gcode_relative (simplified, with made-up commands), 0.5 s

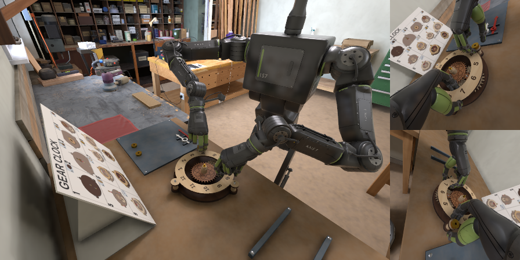R 422 -117 907, -2 0 -100, 68 73 -1, 32, tips 15 24 125, 24 70 126, 6 71 126, -10 40 66, -22 39 60. L 466 47 895, 2 -1 -100, -62 78 -2, 27, tips 15 -26 124, 23 -66 125, 6 -69 125, -10 -43 56, -22 -42 51. Base. Camera 886 252 1362, -63 -55 -54, -67 75 2

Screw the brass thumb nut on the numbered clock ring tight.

T1 G91 G1 X1.8 Y-0.5 Z0.6 A0.4 B-0.2 C11.8 S30.7
T1 M100 (middle) -0.1 -0.1 0.4
T2 G91 G1 X0.0 Y0.0 Z0.0 A0.0 B0.0 C0.0 S12.0
